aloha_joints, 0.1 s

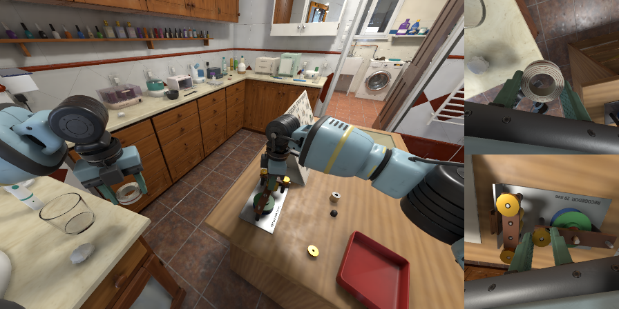R joints 117 13 -88 69 -93 90 -35, 599 -65 81, 0 0 -100, -100 0 0, 27. L joints 113 66 -70 120 95 -103 -86, 429 317 161, 0 -1 -100, 63 -77 1, 56. Torso joints 371. Base. Head 9 37. Camera 213 13 487, 79 12 -60, 15 -99 0
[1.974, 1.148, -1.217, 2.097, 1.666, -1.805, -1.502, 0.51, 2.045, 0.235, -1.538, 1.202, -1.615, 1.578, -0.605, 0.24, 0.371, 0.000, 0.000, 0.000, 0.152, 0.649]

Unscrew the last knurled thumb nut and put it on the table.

[1.974, 1.148, -1.217, 2.097, 1.666, -1.805, -1.502, 0.44, 2.048, 0.235, -1.540, 1.203, -1.612, 1.579, -1.084, 0.15, 0.371, 0.000, 0.000, 0.000, 0.152, 0.649]
